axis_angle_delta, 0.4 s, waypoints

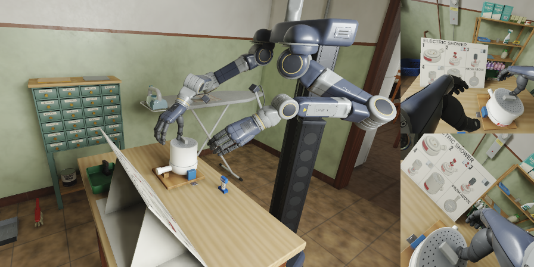R 508 194 165, 3 4 -100, 75 66 5, 61, tips 16 13 125, 21 89 126, 4 89 125, -12 89 122, -28 91 108. L 334 309 212, 48 -50 -72, -73 -69 0, 76, tips 15 -1 124, 21 -92 126, 4 -93 126, -12 -92 122, -27 -94 107. Base. Camera 450 1039 536, -6 -92 -38, -100 4 5

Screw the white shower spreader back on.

right position: -3.2 -0.2 -0.2; rotation: 0.00 0.00 1.00 8.7; gripper: 7.2; thumb: -0.4 -1.1 -0.1; index: 0.0 0.0 0.0; middle: 0.0 0.0 0.0; ring: 0.0 0.0 0.0; little: 0.0 0.0 0.0
left position: -0.1 0.0 0.0; rotation: -0.81 -0.14 0.57 0.7; gripper: 7.7; thumb: 0.0 0.1 0.0; index: 0.0 0.0 0.0; middle: 0.0 0.0 0.0; ring: 0.0 0.1 0.0; little: 0.0 0.0 0.0
base: 0.0 0.0 0.0
